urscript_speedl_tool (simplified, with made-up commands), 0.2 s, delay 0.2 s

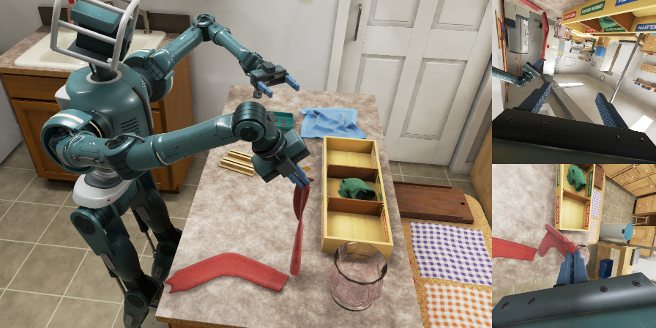R 130 616 718, 56 82 12, 80 -58 17, 4. L 123 653 1201, 44 1 -90, 90 -1 44, 85. Base. Camera 900, 1 62 78, 100 -1 0

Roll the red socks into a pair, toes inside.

right: speedl(in_tool([0.008, -0.023, 0.008, 0.00, 0.03, -0.03]), a=5)
right: rq_move(255)
left: speedl(in_tool([0.000, 0.000, 0.000, 0.00, 0.00, 0.00]), a=5)
left: rq_move(57)
set_base([0.000, 0.000, 0.00])
